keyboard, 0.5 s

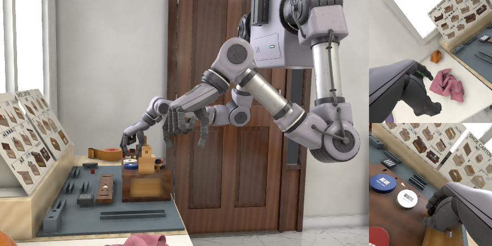R -203 304 1497, -2 100 0, -99 -2 -17, 20, tips 15 30 124, 22 64 125, 5 64 126, -12 43 56, -28 40 51. L 5 144 841, 0 100 0, 99 0 16, 38, tips 15 -10 124, 24 -82 125, 5 -44 74, -11 -40 66, -27 -38 59. Base. Camera 438, 0 12 99, 100 -2 0

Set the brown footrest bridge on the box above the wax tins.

R> r9 z15 thumb 0 -7 0 index 0 7 0 middle 0 6 0 ring 0 -2 9 little 0 -2 7
